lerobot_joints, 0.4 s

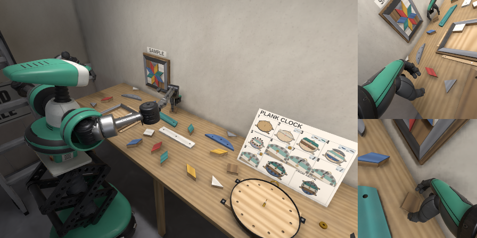R joints 108 29 -99 56 103 -51 -9, 724 -151 45, -1 -1 -100, 84 55 -1, 67, tips 15 6 125, 24 88 126, 6 88 126, -10 40 66, -22 39 59. L joints 110 104 -70 113 112 -80 -18, 405 416 187, 1 -1 -100, -86 51 -1, 36, tips 15 -21 125, 24 -72 126, 6 -72 125, -10 -40 66, -22 -40 59. Torso joints 172. Base. Camera -170 -952 764, 63 53 -57, 65 -76 2
{"right_j1.pos": 108.1, "right_j2.pos": 29.3, "right_j3.pos": -99.4, "right_j4.pos": 56.2, "right_j5.pos": 102.8, "right_j6.pos": -51.2, "right_j7.pos": -8.8, "right_grip.pos": 70, "right_thumb_x.pos": 15.1, "right_thumb_y.pos": 6.0, "right_thumb_z.pos": 124.7, "right_index_x.pos": 23.9, "right_index_y.pos": 87.9, "right_index_z.pos": 125.7, "right_middle_x.pos": 6.2, "right_middle_y.pos": 87.8, "right_middle_z.pos": 125.7, "right_ring_x.pos": -9.8, "right_ring_y.pos": 39.8, "right_ring_z.pos": 66.2, "right_little_x.pos": -21.6, "right_little_y.pos": 39.5, "right_little_z.pos": 59.2, "left_j1.pos": 109.8, "left_j2.pos": 104.1, "left_j3.pos": -70.2, "left_j4.pos": 113.3, "left_j5.pos": 111.7, "left_j6.pos": -79.7, "left_j7.pos": -17.9, "left_grip.pos": 38, "left_thumb_x.pos": 15.1, "left_thumb_y.pos": -21.3, "left_thumb_z.pos": 124.9, "left_index_x.pos": 23.7, "left_index_y.pos": -72.5, "left_index_z.pos": 125.5, "left_middle_x.pos": 6.4, "left_middle_y.pos": -72.3, "left_middle_z.pos": 125.5, "left_ring_x.pos": -9.7, "left_ring_y.pos": -40.4, "left_ring_z.pos": 65.8, "left_little_x.pos": -21.7, "left_little_y.pos": -39.6, "left_little_z.pos": 59.2, "t1.pos": 172.3, "forward.pos": 0.0, "left.pos": 0.0, "turn_left.pos": 0.0}

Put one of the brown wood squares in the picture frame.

{"right_j1.pos": 105.7, "right_j2.pos": 29.9, "right_j3.pos": -99.3, "right_j4.pos": 57.0, "right_j5.pos": 101.7, "right_j6.pos": -48.5, "right_j7.pos": -8.7, "right_grip.pos": 62, "right_thumb_x.pos": 15.1, "right_thumb_y.pos": 10.0, "right_thumb_z.pos": 124.7, "right_index_x.pos": 23.9, "right_index_y.pos": 83.9, "right_index_z.pos": 125.7, "right_middle_x.pos": 6.2, "right_middle_y.pos": 82.8, "right_middle_z.pos": 125.7, "right_ring_x.pos": -9.9, "right_ring_y.pos": 39.8, "right_ring_z.pos": 66.2, "right_little_x.pos": -21.7, "right_little_y.pos": 39.6, "right_little_z.pos": 59.2, "left_j1.pos": 109.8, "left_j2.pos": 104.1, "left_j3.pos": -70.2, "left_j4.pos": 113.3, "left_j5.pos": 111.7, "left_j6.pos": -79.7, "left_j7.pos": -17.9, "left_grip.pos": 37, "left_thumb_x.pos": 15.3, "left_thumb_y.pos": -20.5, "left_thumb_z.pos": 124.9, "left_index_x.pos": 23.7, "left_index_y.pos": -72.4, "left_index_z.pos": 125.6, "left_middle_x.pos": 6.4, "left_middle_y.pos": -72.4, "left_middle_z.pos": 125.5, "left_ring_x.pos": -9.7, "left_ring_y.pos": -40.2, "left_ring_z.pos": 65.1, "left_little_x.pos": -21.5, "left_little_y.pos": -39.4, "left_little_z.pos": 58.5, "t1.pos": 172.3, "forward.pos": 0.0, "left.pos": 0.0, "turn_left.pos": 0.0}
